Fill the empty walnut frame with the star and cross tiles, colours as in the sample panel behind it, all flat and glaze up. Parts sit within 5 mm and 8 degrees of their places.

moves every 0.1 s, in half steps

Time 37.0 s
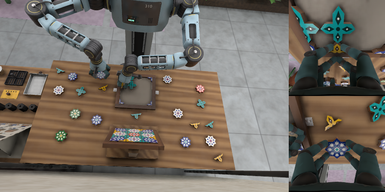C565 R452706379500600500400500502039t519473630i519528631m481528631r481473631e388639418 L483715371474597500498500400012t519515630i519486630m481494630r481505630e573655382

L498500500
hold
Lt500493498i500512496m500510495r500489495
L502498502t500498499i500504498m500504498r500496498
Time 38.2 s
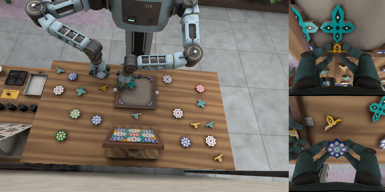C565 R452706379500600500400500502039t519472630i519528631m481528631r481473631e388639418 L483715370474597500498500400026t519521631i519479631m481480631r481519631e572655382

L502494502r500501500
L502484502r500501500
L502474502
L502468502
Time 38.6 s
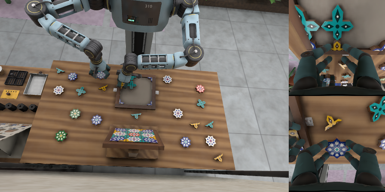C565 R452706379500600500400500502039t519472630i519528631m481528631r481473631e388639418 L483712370474597500498500400025t519521631i519479631m481480631r481520631e572654381

L500466502
L500472502
L500480502
hold
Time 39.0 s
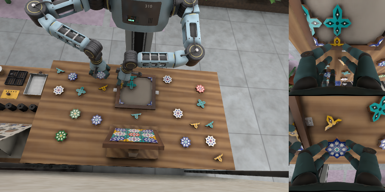C565 R452706379500600500400500502039t519472630i519528631m481528631r481473631e388639418 L482708370474597500498500400025t519521631i519479631m481480631r481520631e573652381

hold
hold
L516494502500504500500t500501500i500499501m500499500r500501500
R504498504 L534490502500508498500
R516496502 L568484500500516496500i500499500
